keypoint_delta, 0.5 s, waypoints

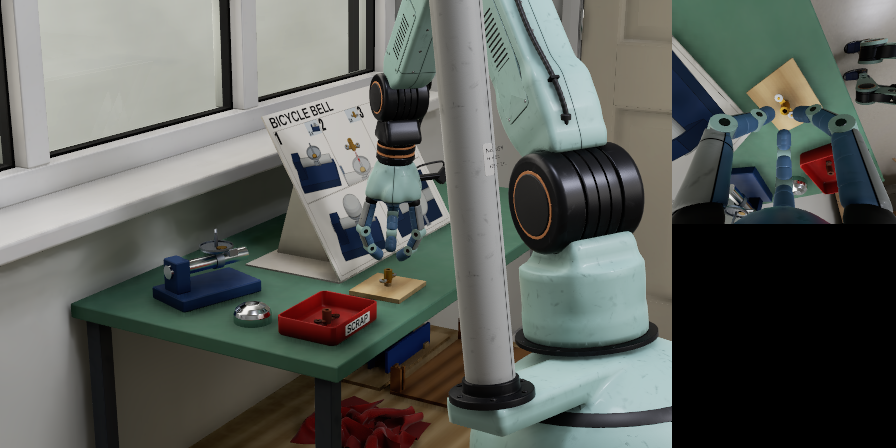R 84 542 1707, -4 100 9, -9 9 -99, 25, tips 0 -20 147, 18 10 146, -18 10 147. Camera 612, 0 28 96, 100 1 0

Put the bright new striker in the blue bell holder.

R492529512505505486513498476t500500500i500500500m499500500
